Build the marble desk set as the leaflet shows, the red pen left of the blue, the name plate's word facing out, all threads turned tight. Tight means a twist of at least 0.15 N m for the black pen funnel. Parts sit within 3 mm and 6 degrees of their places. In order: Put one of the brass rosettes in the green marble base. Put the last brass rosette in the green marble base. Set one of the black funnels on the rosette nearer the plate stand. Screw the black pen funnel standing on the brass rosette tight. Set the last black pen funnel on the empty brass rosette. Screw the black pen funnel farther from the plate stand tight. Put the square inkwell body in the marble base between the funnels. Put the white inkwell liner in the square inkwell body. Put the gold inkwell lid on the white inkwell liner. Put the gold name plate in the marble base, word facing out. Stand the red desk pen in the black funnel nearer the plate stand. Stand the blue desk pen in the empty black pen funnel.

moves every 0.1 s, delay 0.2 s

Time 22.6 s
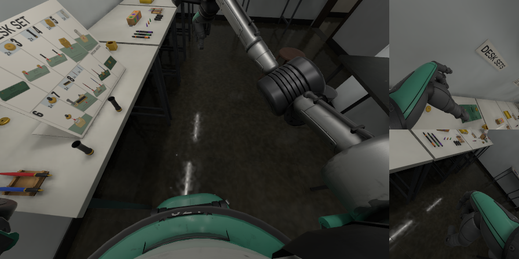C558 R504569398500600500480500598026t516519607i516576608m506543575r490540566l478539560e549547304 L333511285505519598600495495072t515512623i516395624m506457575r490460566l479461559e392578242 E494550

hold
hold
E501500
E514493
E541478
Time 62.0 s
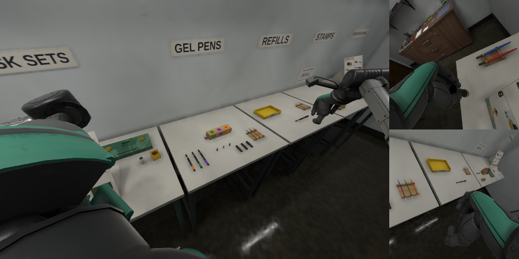C539 R621578360501600500550500587026t516519607i516576608m506543575r490540566l478539560e580543261 L325604262501600500577499564010t515469624i524446625m506441625r490458559l479459554e415543321 E535538

L521452527501515498500t500493498r500500499
L521453527501514498500
L521454528501514499500
L521455531501513499500m499505497
L520459536501511499500
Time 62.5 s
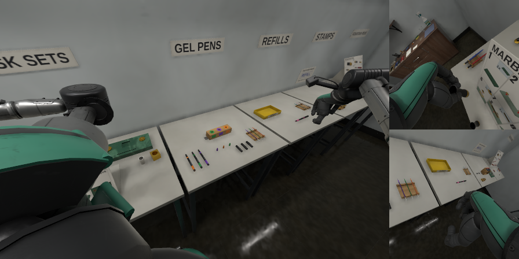C539 R621578360501600500550500587026t516519607i516576608m506543575r490540566l478539560e580543261 L337577278503600501591497541010t515469624i523447625m507441625r490458558l478459553e429541329 E535538

L519464540501509500500
L518470545502506502500
L516477550502503503500
L514486554503500504500
L512493557503497506500t499494499i500501500m500503499
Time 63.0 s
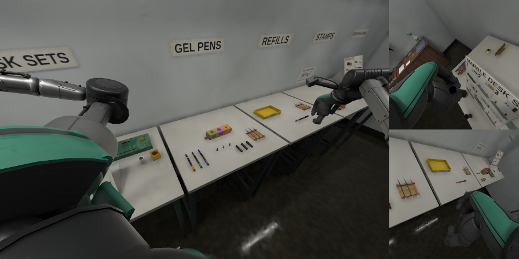C539 R621577360501600500550500587026t516519607i516576608m506543575r490540566l478539560e580543261 L347556298501600503597499522010t515469624i523447625m506442625r490458558l478459553e441540332 E535538

L510501557504494507500t499495499r500500501
L507507557504493507500i500502500m500504499l500501500
L506512557504492506500t500494498
L506515556504491506500t500493498m500505498
L507520554503491506500i499502499r500500499l501500500
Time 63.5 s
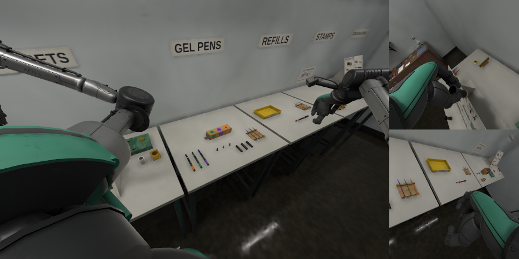C539 R621578360501600500550500587026t516519607i516576608m506543575r490540566l478539560e580543261 L353554329489599508595508529010t515469624i524447625m506441625r490458558l478459553e456548333 E535538

L508525552503491505500
L510532547502493503500
L512538541501495501500
L514543535500496498500
L515548528499498496500
